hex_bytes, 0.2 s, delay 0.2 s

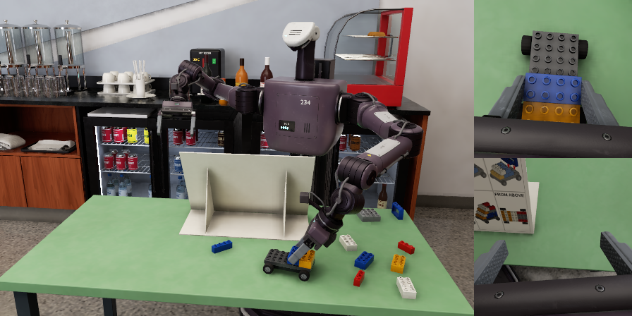R -224 365 1506, -1 75 -66, -100 -4 -3, 110. L 166 578 1010, -55 81 20, 35 0 94, 63. Base. Camera 633, 0 29 96, 100 -1 0

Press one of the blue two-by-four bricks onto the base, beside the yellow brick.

8008008008008008000007E47FD8258047E17F0880800800800
